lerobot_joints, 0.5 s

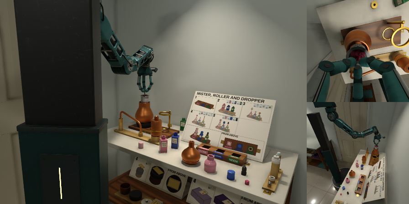R joints 23 42 71 22 -78 147, 622 -183 1052, 1 -1 -100, -98 -22 -1, 8, tips 0 -13 152, 11 6 152, -10 6 152. Torso joints 811. Base. Camera -758 -288 1251, 98 3 -20, 4 -100 2
{"j1.pos": 22.6, "j2.pos": 41.7, "j3.pos": 70.9, "j4.pos": 21.9, "j5.pos": -78.1, "j6.pos": 146.8, "grip.pos": 6, "thumb_x.pos": 0.0, "thumb_y.pos": -13.2, "thumb_z.pos": 151.7, "index_x.pos": 10.6, "index_y.pos": 6.1, "index_z.pos": 152.1, "middle_x.pos": -10.4, "middle_y.pos": 6.0, "middle_z.pos": 152.0, "t1.pos": 811.1, "forward.pos": 0.0, "left.pos": 0.0, "turn_left.pos": 0.0}

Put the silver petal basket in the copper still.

{"j1.pos": 22.7, "j2.pos": 39.7, "j3.pos": 64.7, "j4.pos": 23.2, "j5.pos": -70.4, "j6.pos": 143.5, "grip.pos": 0, "thumb_x.pos": 0.0, "thumb_y.pos": -1.8, "thumb_z.pos": 146.1, "index_x.pos": -5.4, "index_y.pos": -3.3, "index_z.pos": 142.0, "middle_x.pos": 5.5, "middle_y.pos": -3.4, "middle_z.pos": 141.9, "t1.pos": 811.1, "forward.pos": 0.1, "left.pos": 0.0, "turn_left.pos": 0.0}
